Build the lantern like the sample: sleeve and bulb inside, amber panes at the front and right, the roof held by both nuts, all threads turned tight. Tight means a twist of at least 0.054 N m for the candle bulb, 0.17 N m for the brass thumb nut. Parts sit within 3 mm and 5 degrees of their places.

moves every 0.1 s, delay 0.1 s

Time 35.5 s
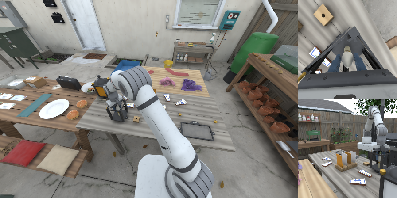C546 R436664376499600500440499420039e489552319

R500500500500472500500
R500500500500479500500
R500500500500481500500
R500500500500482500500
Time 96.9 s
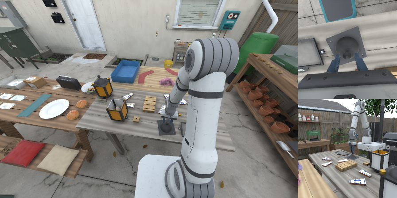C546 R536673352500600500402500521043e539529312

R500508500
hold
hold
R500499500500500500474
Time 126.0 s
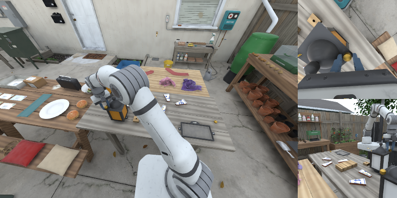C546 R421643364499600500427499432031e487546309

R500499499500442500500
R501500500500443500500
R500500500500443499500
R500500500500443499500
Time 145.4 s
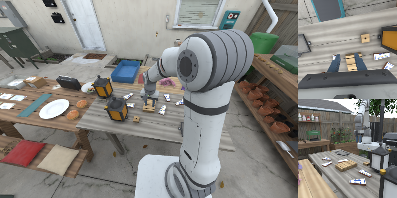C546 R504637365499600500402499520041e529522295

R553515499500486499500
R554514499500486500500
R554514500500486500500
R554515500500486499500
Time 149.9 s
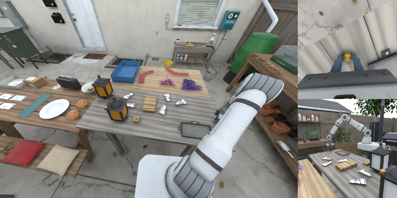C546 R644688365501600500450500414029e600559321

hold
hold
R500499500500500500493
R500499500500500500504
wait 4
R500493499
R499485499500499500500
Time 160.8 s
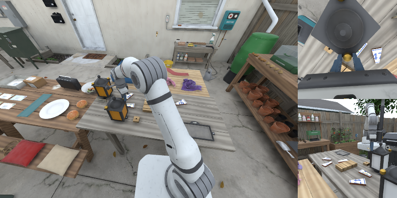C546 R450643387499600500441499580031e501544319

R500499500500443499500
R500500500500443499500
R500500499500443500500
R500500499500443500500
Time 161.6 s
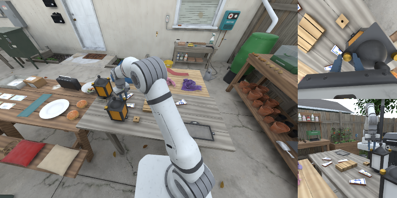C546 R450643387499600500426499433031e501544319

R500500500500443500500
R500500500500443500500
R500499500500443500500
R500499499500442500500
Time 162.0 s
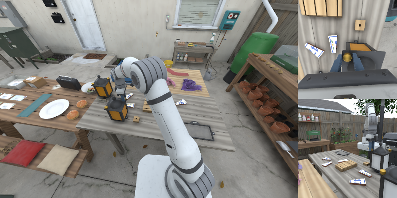C546 R450643387499600500509500400031e501544319

R500500500500442500500
R500500500500443500500
R500500500500443499500
R500500500500443500500
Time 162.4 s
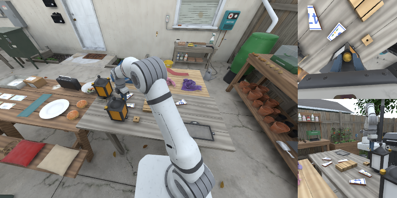C546 R450643387499600500580501440031e501544319

R500500500500443500500
R501499500500443500500
R500499500500446500488
R500500500500464500500
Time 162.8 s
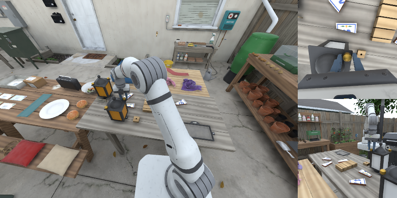C546 R451643387500600500598500518031e501544319

R500500500500484500500
hold
R500500499500499500500
hold
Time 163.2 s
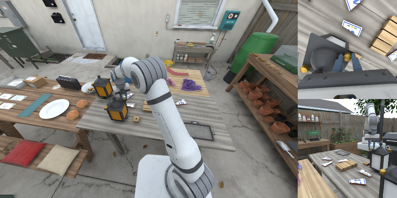C546 R451643387499600500591500540024e501544319

R500500499500500500493
R500500499500500500504
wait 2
R500500499500523500500
R500500499500546500500
R500500499500557500500
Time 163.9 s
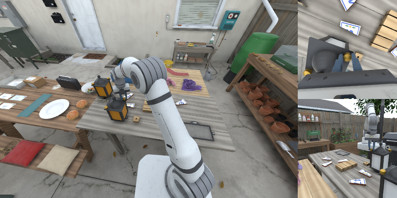C546 R450643387499600500598500520024e501544319

R500500499500558500500
R500500499500558500500
R500500499500558500500
R500500499500557500500
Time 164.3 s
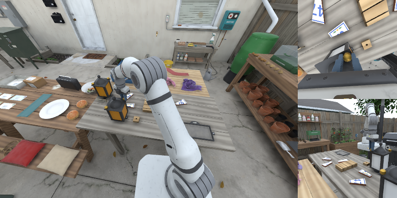C546 R450643387500600500581500441024e501544319

R500500499500557500500
R500500499500557500500
R500500499500558500500
R500500499500558500500
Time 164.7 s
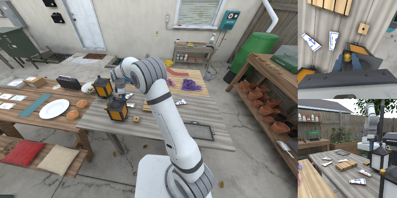C546 R450643387500600500511500401024e501544319

R500500500500558500500
R500500500500557500500
R500500499501557500500
R500500499501557500500
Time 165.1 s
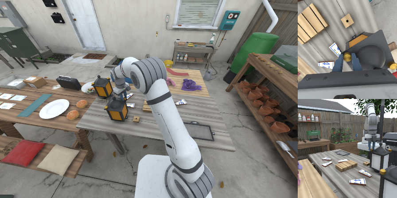C546 R450643387500600500434500425024e501544319

R500500499500557500500
R500500499500558500500
R500500499500558500500
R500500499500557501500
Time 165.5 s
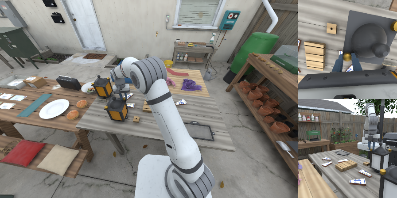C546 R450643387500600500401500488024e501544319

R500500499500557501500
R500500500500557500500
R500500500500557500500
R500500500500558500500
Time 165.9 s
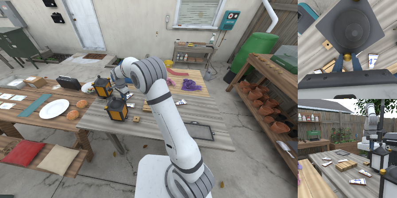C546 R450643387500600500424500565024e501544319

R500500500500558500500
R500500499500557500500
R500500499500557500500
R500500499500557500500
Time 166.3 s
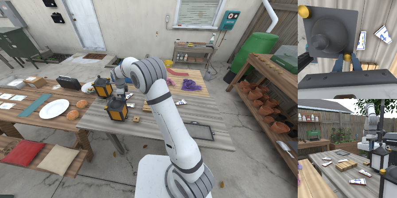C546 R450643387500600500507500600024e501544319

R500500499501554500510
R500500499501536500507
R500500499500513500500
R500500499500482500500
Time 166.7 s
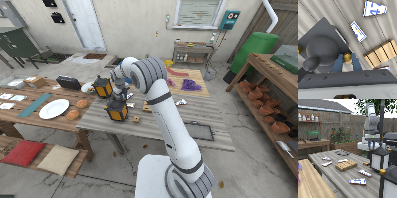C546 R450643386500600500564500577029e501544319

R500500500500457500500
R500500500500444500500
R500500500500442500500
R500500500500443500500
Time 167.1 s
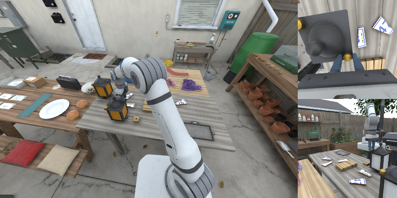C546 R450643387500600500520500598031e501544319

R500500500500443500500
R500500500500443500500
R500500500500443499500
R501499500500443499500
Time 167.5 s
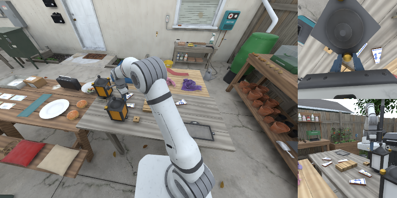C546 R450643387499600501433499574031e501544319

R500499500500442500500
R500500500499442500500
R500500500500443500500
R500500500500443500500
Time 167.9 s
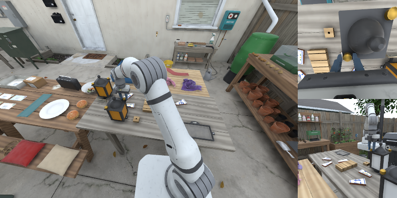C546 R450643387499600500401499510031e501544319

R500499499500443500500
R500500499500443499500
R500500500500443499500
R500500500500442500500
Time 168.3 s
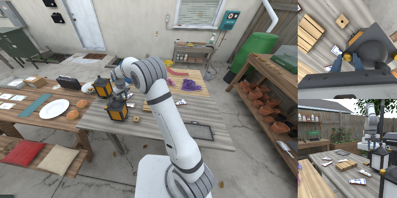C546 R450643386500600500432500426031e501544319

R500500500500442500500
R500499500500443500500
R500500500500443500500
R500500500500443500500
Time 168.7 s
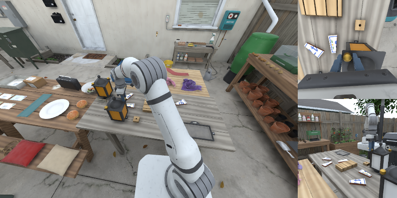C546 R450643387499600500499500400031e501544319

R500500500500443500500
R500499500500443500500
R500500499500442500500
R500500500500442500500
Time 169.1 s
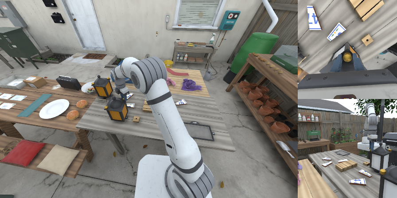C546 R450643387499600500573501431031e501544319

R500500500500443500500
R500499500500443500500
R501499500501446500488
R500499500501464500500
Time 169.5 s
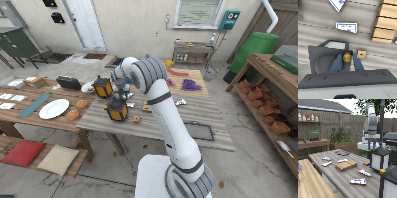C546 R450643387499600500598501518031e501544319

R500500499500484500500
hold
hold
R500501500500500500500
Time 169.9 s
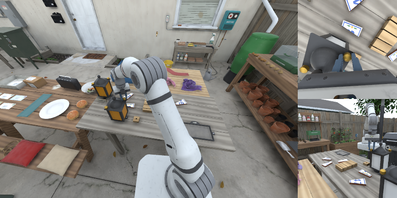C546 R450643387499600500591500540024e501544319

R500501500500500500493
R500501500500500500504
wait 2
R500501500500523500500
R500501500500546500500
R500501500500557500500
R500501500500558500500
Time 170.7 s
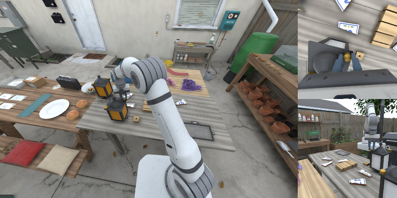C546 R450643387499600500599501510024e501544319

R500501500500558500500
R500501500500558500500
R500501500500558500500
R500501500500558500500
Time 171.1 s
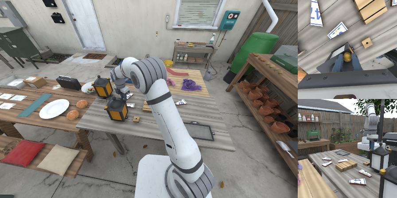C546 R450643387500600500575500434024e501544319

R500501500500559500500
R500501500500559500500
R500501500501558500500
R500501499501558500500
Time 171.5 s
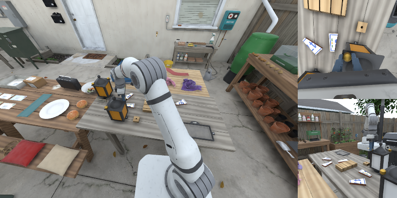C546 R450643387500600500501500400024e501544319

R500501499500558500500
R500501499500558501500
R500501499500558501500
R500501499500558500500
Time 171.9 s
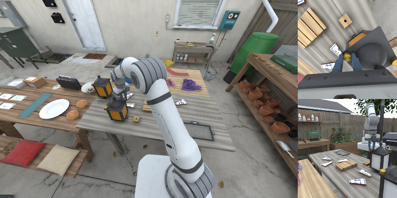C546 R450643387500600501427500432024e501544319

R500501499499558500500
R500501499500558500500
R500501499500558501500
R500501499500558501500
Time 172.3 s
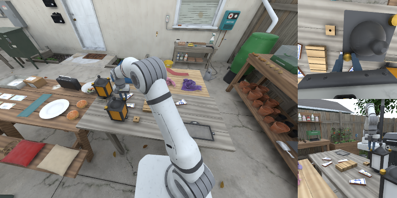C546 R450643387500600500400500508024e501544319

R500501499500558501500
R500501499500557500500
R500501499500557500500
R500501499500558500500
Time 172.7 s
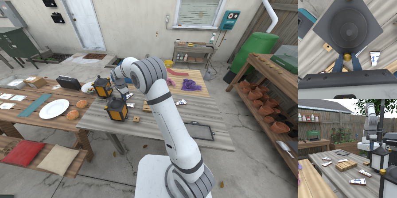C546 R450643387500600500439499579024e501544319

R500501499500558501500
R500501499500558501500
R500501499500558500500
R500501499500554500510
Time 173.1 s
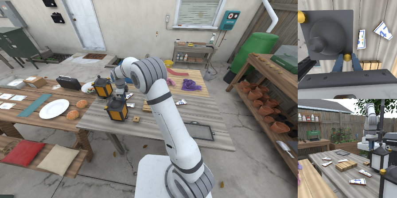C546 R450643387499600500507500600024e501544319

R500501500500536500507
R500500500500512500500
R498500500500481500500
R499500500500457500500
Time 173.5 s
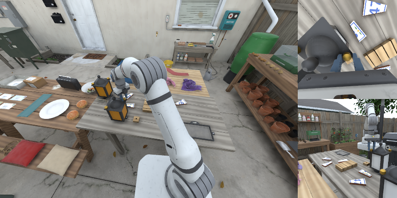C546 R451643387499600500564500577031e501544319

R501500499500445500500
R500500499500442500500
R500500500500442500500
R500500500500443499500
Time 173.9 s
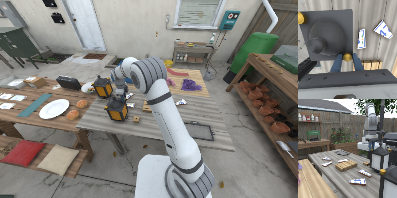C546 R451644387499600501499499600031e501544319

R500499500500443499500
R500499500499443500500
R500500500499443500500
R500500500500443500500
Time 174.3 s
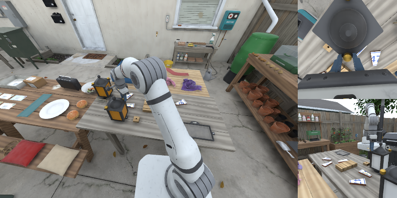C546 R450643387500600501433499574031e501544319

R500500499500442500500
R500500500500442500500
R500500500500443500500
R500500500500443500500
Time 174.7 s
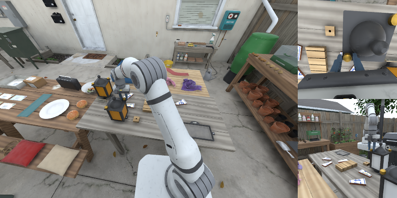C546 R451644387499600500401499489031e501544319

R500500499500443500500
R500500499500443500500
R500500500500442499500
R500500499500442499500
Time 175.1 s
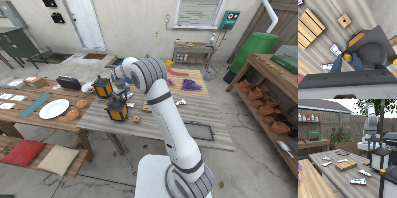C546 R450644387499600500440499420031e501544319

R500499499500443500500
R501499500500443500500
R500500500500443500500
R500500500500443500500
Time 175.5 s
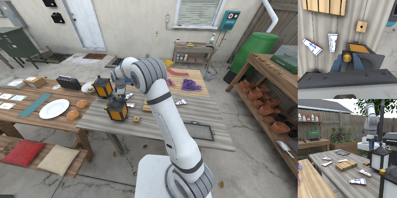C546 R451644386500600500519500402031e501544319

R500500500500443500500
R500499500500442500500
R500500500500442500500
R500500500500443500500
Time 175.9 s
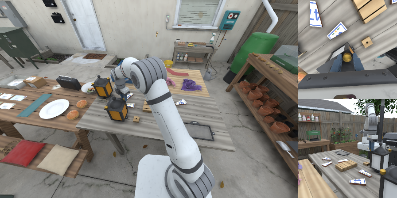C546 R451644387500600500586500448031e501544319

R500500500500443500500
R500499500500446500488
R500500500500464500500
R500500499500484500500
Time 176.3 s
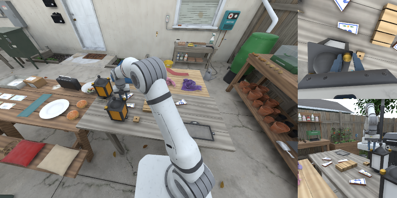C546 R450644387500600500598500518031e501544319

hold
R500499500500499500500
hold
R500499500500500500494
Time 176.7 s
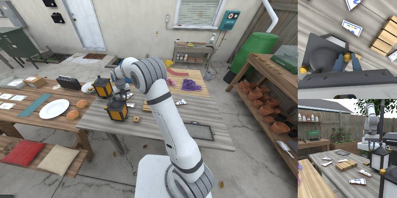C546 R451644387500600500591500540023e501544319

hold
hold
R500500500500523500500
R500500500500547500500
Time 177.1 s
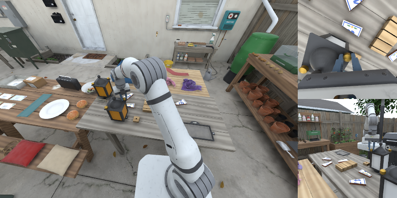C546 R451644387500600500591500541023e501544319

R500500500500557500500
R500500500500557500500
R500500500500557500500
R500500500500557500500
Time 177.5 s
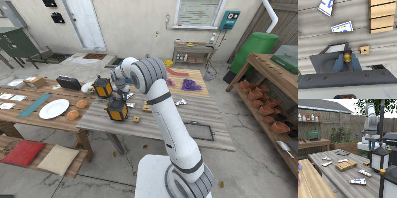C546 R450644387500600500595500469023e501544319

R500500500501557500500
R500500500501558500500
R500500500500558500500
R500500500500557500500
